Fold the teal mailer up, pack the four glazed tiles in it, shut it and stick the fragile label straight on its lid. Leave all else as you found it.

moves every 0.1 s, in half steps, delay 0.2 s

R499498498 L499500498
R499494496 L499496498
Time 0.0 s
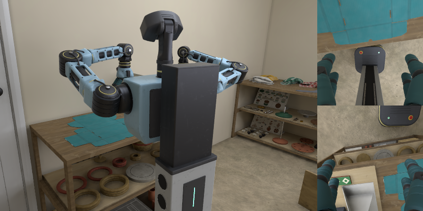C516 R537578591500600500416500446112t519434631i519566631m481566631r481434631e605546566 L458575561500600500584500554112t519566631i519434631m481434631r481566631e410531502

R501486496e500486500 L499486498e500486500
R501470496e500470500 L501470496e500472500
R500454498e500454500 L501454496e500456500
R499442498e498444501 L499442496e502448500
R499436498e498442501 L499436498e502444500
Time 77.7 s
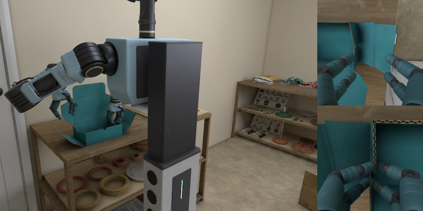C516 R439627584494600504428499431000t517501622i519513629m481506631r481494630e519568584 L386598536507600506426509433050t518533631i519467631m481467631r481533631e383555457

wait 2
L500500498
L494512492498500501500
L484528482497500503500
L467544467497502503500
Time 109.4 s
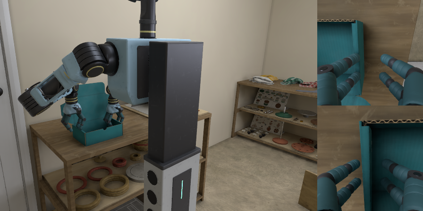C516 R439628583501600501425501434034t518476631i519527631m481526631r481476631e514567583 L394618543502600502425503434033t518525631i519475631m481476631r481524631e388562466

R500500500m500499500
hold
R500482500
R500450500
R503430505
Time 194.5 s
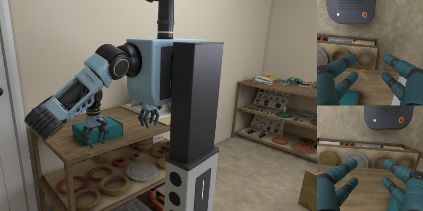C516 R492618561500600500432500427041t519471631i519529631m481529631r481470631e563561589 L434618499500600500432501427041t519529631i519471631m481471631r481529631e418565424

B472461529
B470458531
B469456532
B468453534
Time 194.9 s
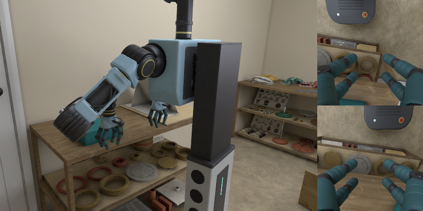C516 R504618563500600500438500421041t519471631i519529631m481529631r481470631e573561596 L451618496500600500438500421041t519529631i519471631m481471631r481529631e442565421

B466451535
B464449537
B463448538
B462446540
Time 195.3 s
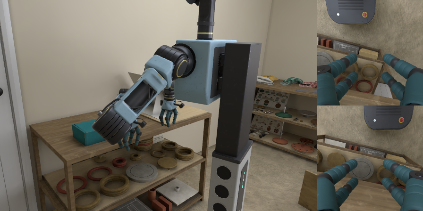C516 R519618567500600500446500416041t519471631i519529631m481529631r481470631e585561607 L473618495500600500446501416041t519529631i519471631m481471631r481529631e472565419

B461444541
B460442542
B459441542
B458440543
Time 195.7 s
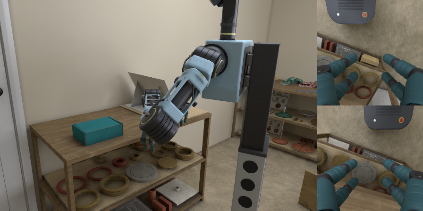C516 R537618573500600500457500410041t519471631i519529631m481529631r481470631e597561620 L499618496500600500457501410041t519529631i519471631m481471631r481529631e507565420

B457439544
B457438545
B457437545
B457436546
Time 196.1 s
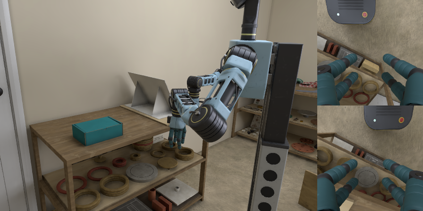C516 R555618582500600500469500405041t519471631i519529631m481529631r481470631e609561637 L528618501500600500469500405041t519529631i519471631m481471631r481529631e545565427

B456436546
B456436546
B456437546
B456437546
